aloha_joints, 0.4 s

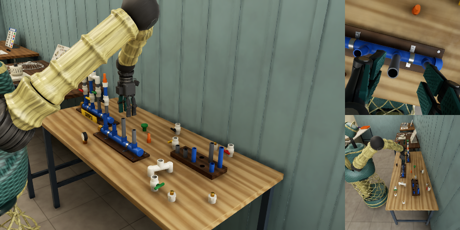R joints 135 25 41 111 -56 -56 71, 678 -81 207, 1 1 -100, -22 -98 -1, 60. Torso joints 538. Base. Camera -257 -1084 720, 74 57 -36, 62 -78 3
[2.349, 0.430, 0.720, 1.942, -0.982, -0.977, 1.245, 0.53, 0.538, 0.000, 0.000, 0.000]

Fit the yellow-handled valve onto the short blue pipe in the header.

[2.286, 0.487, 0.640, 1.790, -0.979, -1.002, 1.230, 0.53, 0.537, 0.000, 0.000, 0.000]
